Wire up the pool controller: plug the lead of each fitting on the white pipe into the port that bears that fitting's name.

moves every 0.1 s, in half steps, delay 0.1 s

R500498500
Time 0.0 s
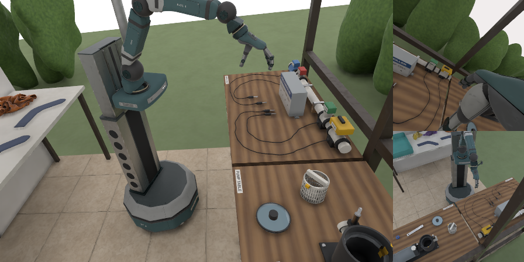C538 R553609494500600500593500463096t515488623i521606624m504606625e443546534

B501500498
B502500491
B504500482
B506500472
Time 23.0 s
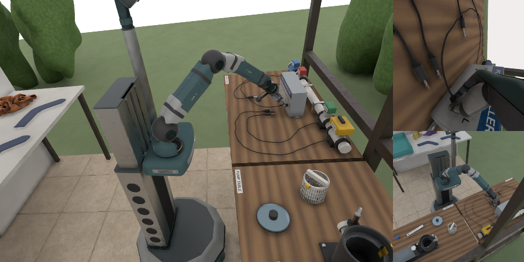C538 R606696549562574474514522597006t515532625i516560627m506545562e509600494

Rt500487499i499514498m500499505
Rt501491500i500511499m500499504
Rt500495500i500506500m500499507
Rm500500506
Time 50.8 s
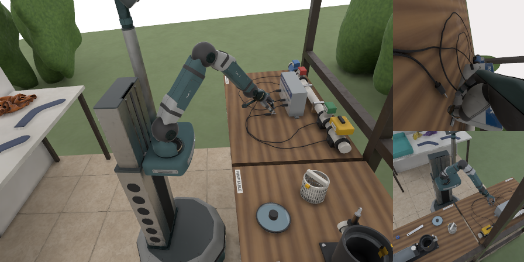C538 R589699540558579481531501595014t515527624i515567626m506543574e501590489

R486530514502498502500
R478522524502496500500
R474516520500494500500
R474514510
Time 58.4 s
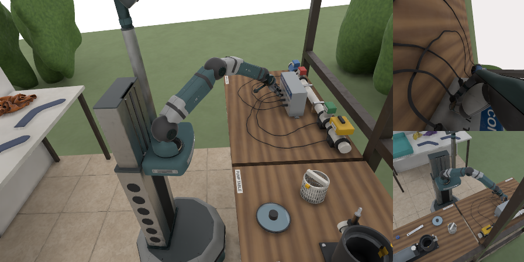C538 R607696576559579484517507598003t515534624i517557626m507545563e512613505

R494496500t503528488i504472486
R496496500502500500500t503526490i504474488
Rt504524491i504475489
R498496500t504523491i504476489
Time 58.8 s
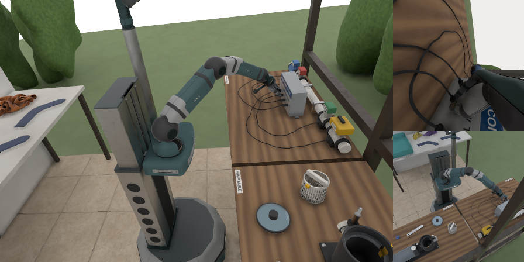C538 R607696576560579485517505598003t514534624i517558626m507545563e512612505

R498496500i504476489
R498496500t504523492i504477490
Rt503517495i503482493
Rt501506498i500494498
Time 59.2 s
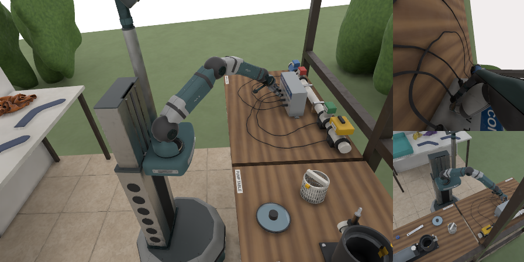C538 R607696576560579485517505598003t514533624i517558626m507545562e511612505

Rt500499500i499501500
Rt500497500i499503500
R498498498t500496500i499505500
R500498498t501488499i499514499m500499505
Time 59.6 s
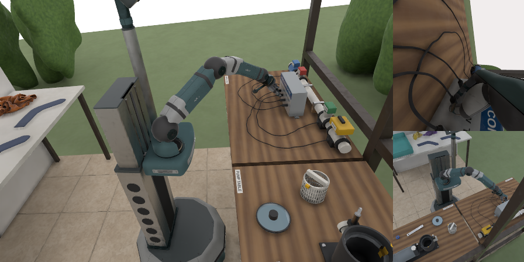C538 R606696577560579485517505598007t513530624i516560626m507545562e511612505

Rt502491500i500511500m500499504
Rt501496500m500499507
Rt501500500i500501500m500500506
Rm500500506
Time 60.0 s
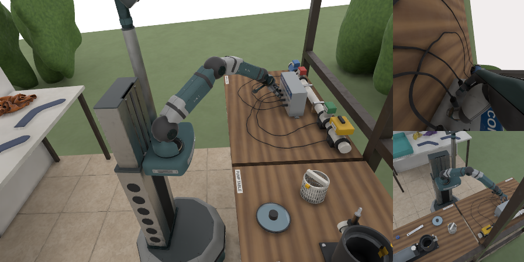C538 R606696577560579485517505598022t515521624i515571626m507544567e511612505

hold
hold
R492486500m499500501
R482474502
